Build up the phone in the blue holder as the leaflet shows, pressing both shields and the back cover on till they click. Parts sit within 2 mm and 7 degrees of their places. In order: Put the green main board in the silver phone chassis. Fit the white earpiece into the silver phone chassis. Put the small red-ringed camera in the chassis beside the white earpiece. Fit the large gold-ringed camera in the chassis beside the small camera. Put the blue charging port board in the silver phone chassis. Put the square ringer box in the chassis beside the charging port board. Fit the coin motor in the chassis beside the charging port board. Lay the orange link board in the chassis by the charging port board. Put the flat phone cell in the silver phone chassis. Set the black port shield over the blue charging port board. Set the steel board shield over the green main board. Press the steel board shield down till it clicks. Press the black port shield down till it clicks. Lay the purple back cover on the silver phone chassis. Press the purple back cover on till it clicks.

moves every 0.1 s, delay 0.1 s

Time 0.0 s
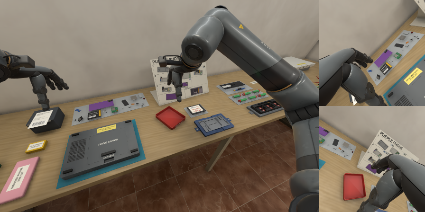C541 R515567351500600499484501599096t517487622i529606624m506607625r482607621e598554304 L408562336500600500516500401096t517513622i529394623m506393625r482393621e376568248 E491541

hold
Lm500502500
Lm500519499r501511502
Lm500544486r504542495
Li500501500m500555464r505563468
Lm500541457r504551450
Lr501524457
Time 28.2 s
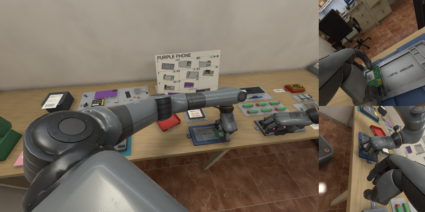C550 R632628321500600500407500537021t517528624i525566625m506566625r486566621e612571240 L582649331500600500471500596026t517482607i527426608m506455565r487458558e500585322 E536549

Lt500503501i500496502
L500500500
hold
L500500500i500498501
L500499500i500498501
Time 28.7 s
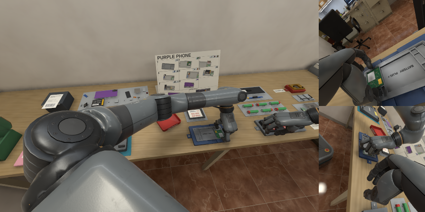C550 R632628321500600500407500537021t517528624i525566625m506566625r486566621e612571240 L582649331500600500471500596031t517486608i527422609m506455565r487458558e500585322 E536549

L500498500i500498501
L500496499
L500493500i500500499m500501503r500501502
L500493500i500501499m500501505r500501505
L500495500m500500506r500501506
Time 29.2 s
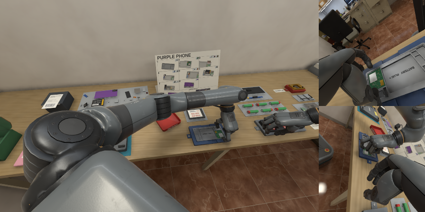C550 R632628321500600500407500537021t517528624i525566625m506566625r486566621e612571240 L582647331500600500471500596031t517486608i527421610m506456567r487459559e499585322 E536549

Lm500500506r500501505
Lr500501504
Lm500500503
L498499500
L493495502500498500500
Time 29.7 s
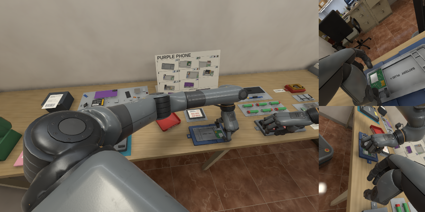C550 R632628321500600500407500537021t517528624i525566625m506566625r486566621e612571240 L582646330500600500471500596031t517486608i527422609m506456575r487460566e498585323 E536549

L487490504500496500500
L479486506500493500500
L470484508500490500500t501497499i500504500
L460484510500486500500t501495499i500505500
L453487512499483500500
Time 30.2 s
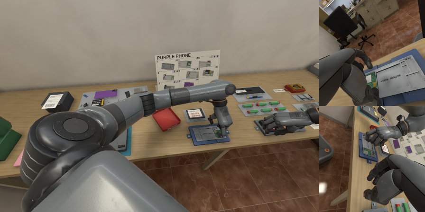C550 R632628321500600500407500537021t517528624i525566625m506566625r486566621e612571240 L568638334500600501456499590027t517483608i527425609m506456575r487460566e477589330 E536549

L447492514499481500500t500499500
L444496516499478501500t500497500i500503499m500500498r500499498
L443499516499476501500t500501500i500501500m500501500r500499500e430498494
L444500515500476500500t500498499i500503499m500500499r500500499
L444500515500475500500t500499500i500500501m500500501r500500501
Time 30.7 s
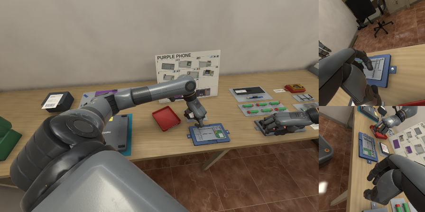C550 R632628321500600500407500537021t517528624i525566625m506566625r486566621e612571240 L538636343500600500422500563022t518481607i526428609m506456574r487459566e439591328 E536549

L444500515499474500500i500502500
L444500515499473500500i500499500r500500501
L444500515500472501500
L444501515500472501500
L444501515500471500500
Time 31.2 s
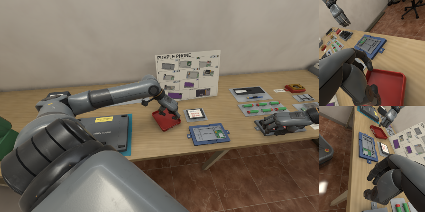C550 R632628321500600500407500537021t517528624i525566625m506566625r486566621e612571240 L510636350500600500402500520021t518479608i526428609m506456575r487460566e412582316 E536549

L444501516499471500500e463477462
L443501516499471501500e470484460
L443502516500471501500e475491457
L443502516500471501500
L442501516500471501500
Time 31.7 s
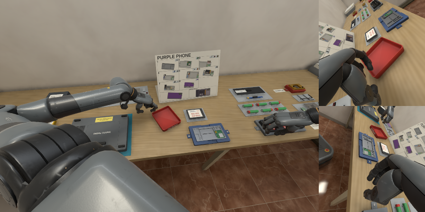C550 R632628321500600500407500537021t517528624i525566625m506566625r486566621e612571240 L478636359501600500406501465021t518479608i526428609m506456575r487460567e393571294 E536549

L443501516500472501500
L442502516500473501500
L441503517500473501500
L442502516500474501500
L442502516499475501500
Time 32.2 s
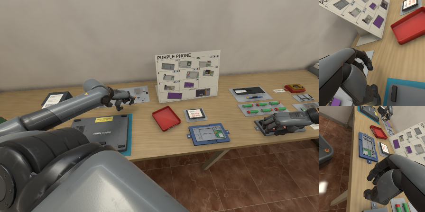C550 R632628321500600500407500537021t517528624i525566625m506566625r486566621e612571240 L447636368501600501436501423021t518479608i526428609m506456575r487460567e388573274 E536549

L442502516499476501500
L444502516500478501500
L447504514500481501500
L453505512500484500500e501503498
L462507510500488500500
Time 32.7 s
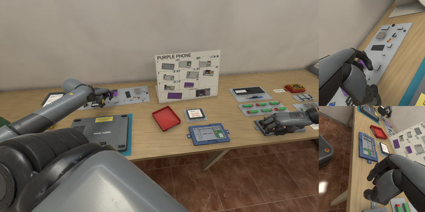C550 R632628321500600500407500537021t517528624i525566625m506566625r486566621e612571240 L416636376500600500472500404021t518479608i526428609m506456575r487460567e388577266 E536549

L471508508500491501500
L480508506500493501500
L488507503500496501500
L495504501
L499501500
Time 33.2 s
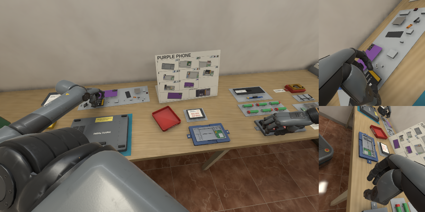C550 R632628321500600500407500537021t517528624i525566625m506566625r486566621e612571240 L404640379500600500485500401021t518479608i526428609m506456575r487460567e389579267 E536549

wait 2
Li500499501
Lt515496504i501489505m500500508r500501502
Lt537474501i503468508m500486534r500499519
Lt548453489i505445496m500441549r498470549
Lt535438473i506443482m500399521r493418542
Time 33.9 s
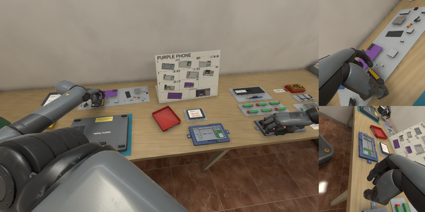C550 R632628321500600500407500537021t517528624i525566625m506566625r486566621e612571240 L404640379500600500485500401024t555458610i529394617m506441612r487458591e389579267 E536549

Lt502438464i504465482m500411495r491400509
Lt488459474i501488490r493427481
Lt488483489i500497496m500488491r497470480
Lt493498501i500502503m500509506r499495495
Lt496508510i499509509m500558519r503524516
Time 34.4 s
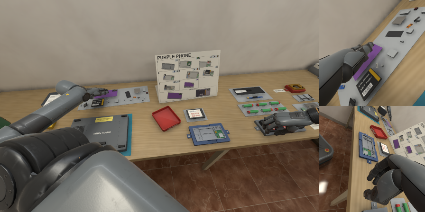C550 R632628321500600500407500537021t517528624i525566625m506566625r486566621e612571240 L404640379500600500485500401026t560398575i533359598m506353608r478358599e389579267 E536549

Lt490515515i497523518m500598491r507579515
Lt481520516i497525517m500589450r509600475
Lt481515510i498518511m500548444r505572446
Lt486510505i499511505r501528451
Lt493505502
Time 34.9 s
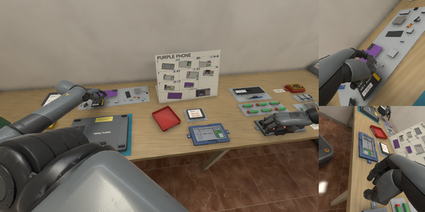C550 R632628321500600500407500537021t517528624i525566625m506566625r486566621e612571240 L404640379500600500485500401000t540419593i530386619m506460573r487462574e389579267 E536549

Lt497503500m500499494r500500494
L500501500t499501499r500499494
L500505499t500501500
L500510498
L500512499
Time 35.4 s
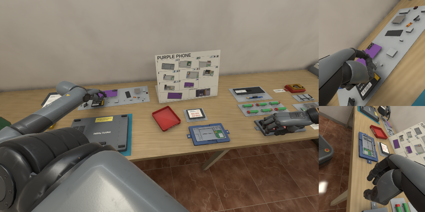C550 R632628321500600500407500537021t517528624i525566625m506566625r486566621e612571240 L404642379500600500485500401000t535423594i530390620m506460565r487462559e389579267 E536549

L500512500
L500510499
L500507499500499499500
hold
hold
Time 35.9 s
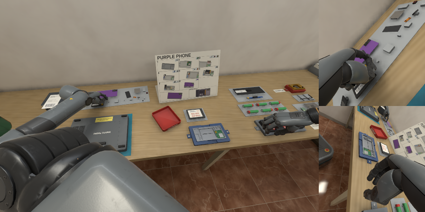C550 R632628321500600500407500537021t517528624i525566625m506566625r486566621e612571240 L404647379500600500486500401000t536423594i530390620m506460565r487462559e390582267 E536549

hold
L500500500500501501500
L499501501
L499502501
L500502500
hold
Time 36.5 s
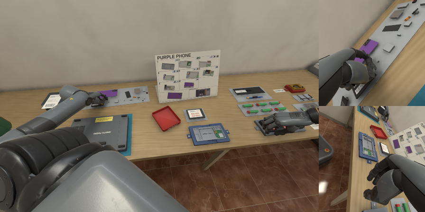C550 R632628321500600500407500537021t517528624i525566625m506566625r486566621e612571240 L404648379499600500485500401000t536423594i530390620m506460565r487462559e390582267 E536549

L500501499
L500501500
L500502500
hold
L500501500
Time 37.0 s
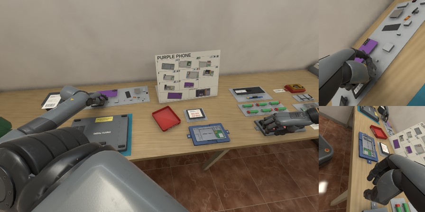C550 R632628321500600500407500537021t517528624i525566625m506566625r486566621e612571240 L404648379500600500485500401000t536423594i530390620m506460565r487462559e390582267 E536549

L500502500i500500501
hold
L500500500
hold
Li500501500
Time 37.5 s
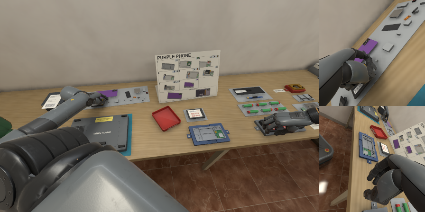C550 R632628321500600500407500537021t517528624i525566625m506566625r486566621e612571240 L404649379500600500485500401000t536423594i530389621m506460565r487462559e390582267 E536549

hold
hold
Li500501501
Li500502501
hold
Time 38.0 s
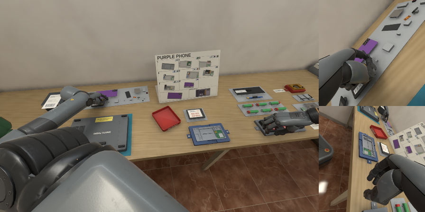C550 R632628321500600500407500537021t517528624i525566625m506566625r486566621e612571240 L404649379500600500485500401000t536423594i530389621m506460565r487462559e390582267 E536549

Li500501500
Li500501500
hold
L500501499
hold
L502501500
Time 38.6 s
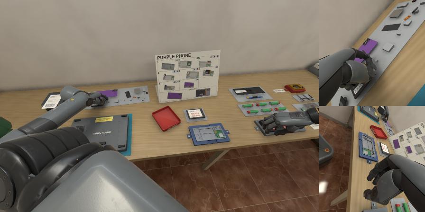C550 R632628321500600500407500537021t517528624i525566625m506566625r486566621e612571240 L404649379500600500485500401000t536423594i530390620m506460565r487462559e390582267 E536549

L504501501i500502501
L506501501
L507501501
L507501501
L507501501
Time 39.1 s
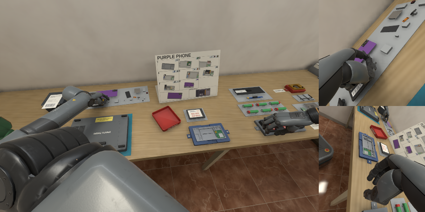C550 R632628321500600500407500537021t517528624i525566625m506566625r486566621e612571240 L406649379500600500485500401000t536423594i530390621m506460565r487462559e391583268 E536549

L508501500
L508501499
L507501497
L505501495
L503501494
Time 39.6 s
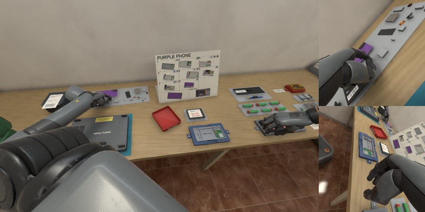C550 R632628321500600500407500537021t517528624i525566625m506566625r486566621e612571240 L410649379500600500485500401000t536423594i530390621m506460565r487462559e391585267 E536549

L503501493i500502500
L502502492
L501501493
L501501495
L501501497i500503501
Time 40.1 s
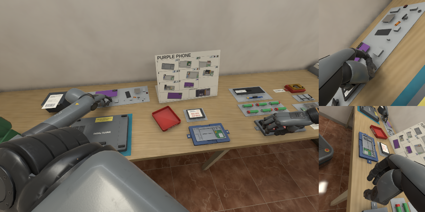C550 R632628321500600500407500537021t517528624i525566625m506566625r486566621e612571240 L411649375500600500485500401000t536423594i530389620m506460565r487462559e391585264 E536549

L500501498i500504501
Li500504502
Li500503502
hold
hold
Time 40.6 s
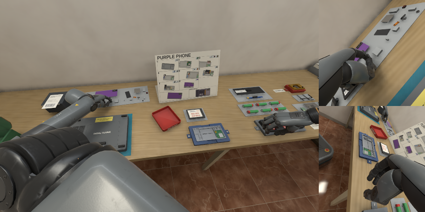C550 R632628321500600500407500537021t517528624i525566625m506566625r486566621e612571240 L412649374500600500485500401000t536423594i529390621m506460565r487462559e391585263 E536549

L500499500
L500497500
L499493501
L500489501i500499499
L501487500i500498499
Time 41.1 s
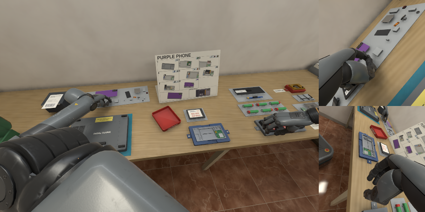C550 R632628321500600500407500537021t517528624i525566625m506566625r486566621e612571240 L412647374500600500485500401000t536423594i529393622m506460565r487462559e391584263 E536549

L500487499
L500488500
L500491500i500499500
L500495500
hold
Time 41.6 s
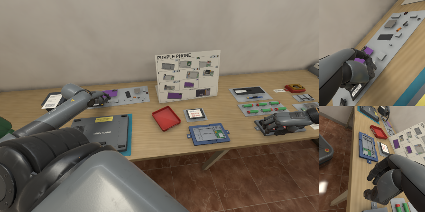C550 R632628321500600500407500537021t517528624i525566625m506566625r486566621e612571240 L412641374499600500485500401000t536423594i529390621m506460565r487462559e390581263 E536549

hold
L498504505
L496508508
L497511506
L499512502
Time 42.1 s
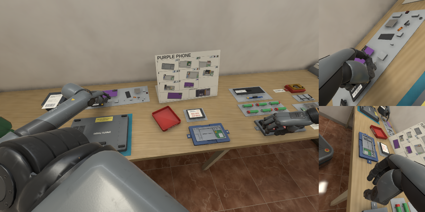C550 R632628321500600500407500537021t517528624i525566625m506566625r486566621e612571240 L411643376500600500485500401000t536423594i530390621m506460565r487462559e390582265 E536549

L500510499
L500507499
hold
hold
hold
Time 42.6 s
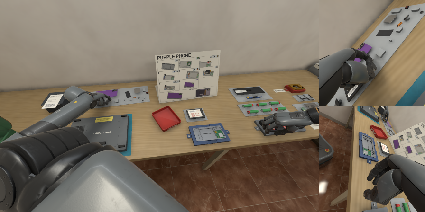C550 R632628321500600500407500537021t517528624i525566625m506566625r486566621e612571240 L411647376500600500485500401000t536423594i530390621m506460565r487462559e391584265 E536549

hold
L500500500
L501501500
L501502500
L500502500
hold
L500501500
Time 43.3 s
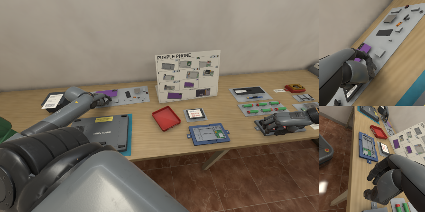C550 R632628321500600500407500537021t517528624i525566625m506566625r486566621e612571240 L411648376499600500485500401000t536423594i530390621m506460565r487462559e391584265 E536549

L500502500
hold
L500501500
L500502499
hold
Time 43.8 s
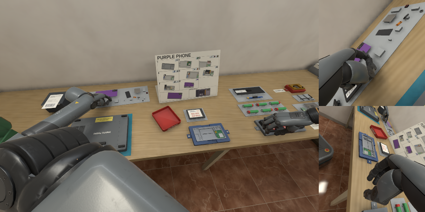C550 R632628321500600500407500537021t517528624i525566625m506566625r486566621e612571240 L411648376500600500485500401000t536423594i530390621m506460565r487462559e391585265 E536549

L500500500
hold
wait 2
Li500500499
hold
Li500501500
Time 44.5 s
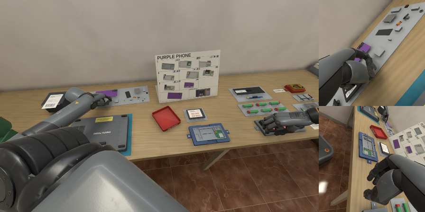C550 R632628321500600500407500537021t517528624i525566625m506566625r486566621e612571240 L411649376500600500485500401000t536423594i530389620m506460565r487462559e391585265 E536549

hold
Li500502501
hold
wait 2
L500501499
L499501497
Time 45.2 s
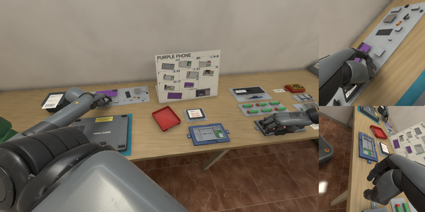C550 R632628321500600500407500537021t517528624i525566625m506566625r486566621e612571240 L411649376500600500485500401000t536423594i529390620m506460565r487462559e391585265 E536549

L499501494
L499501491
L499501491
L499502493
L499502496
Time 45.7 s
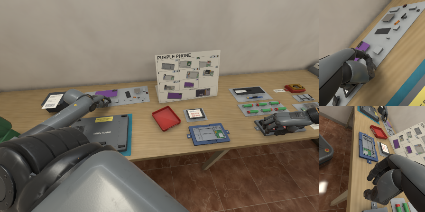C550 R632628321500600500407500537021t517528624i525566625m506566625r486566621e612571240 L410649373500600500485500401000t536423594i530390620m506460565r487462559e391584261 E536549

Li500501501
hold
L500501500
hold
Li500502501
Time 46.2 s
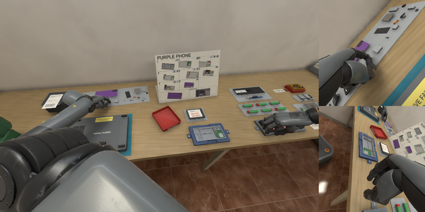C550 R632628321500600500407500537021t517528624i525566625m506566625r486566621e612571240 L410649372500600500485500401000t536423594i530389620m506460565r487462559e391584261 E536549

hold
hold
hold
L500499500i500501500
L500497500499500501500
L500493500i500501500
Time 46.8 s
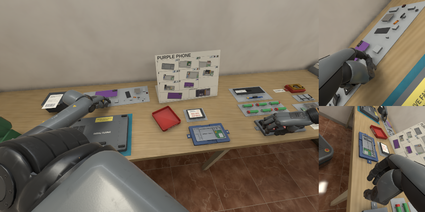C550 R632628321500600500407500537021t517528624i525566625m506566625r486566621e612571240 L410649372500600500485500401000t536423594i530390621m506460565r487462559e391584261 E536549

L500489500
L500487500499500500500
L500487500
L500489500
L500491501i500499500
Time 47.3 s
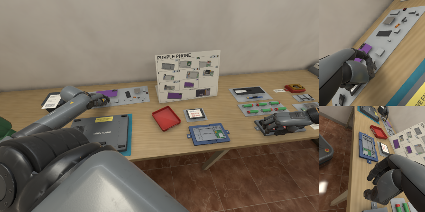C550 R632628321500600500407500537021t517528624i525566625m506566625r486566621e612571240 L410643372499600499485499401000t536423594i529391621m506460565r487462559e390581261 E536549

L501495500
L500498500
hold
hold
hold
